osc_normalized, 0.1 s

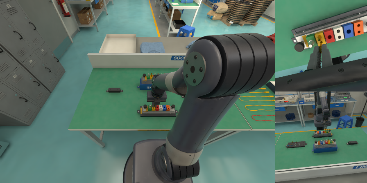R 374 43 118, 0 0 -100, 0 -100 0, 6. Base. Head 0 52. Camera 16 154 713, 62 0 -78, 0 -100 0

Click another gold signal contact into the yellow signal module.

[0.001, -0.006, 0.000, 0.000, 0.000, 0.000, 0.99, 0.000, 0.000, 0.000, 0.000, 0.000]
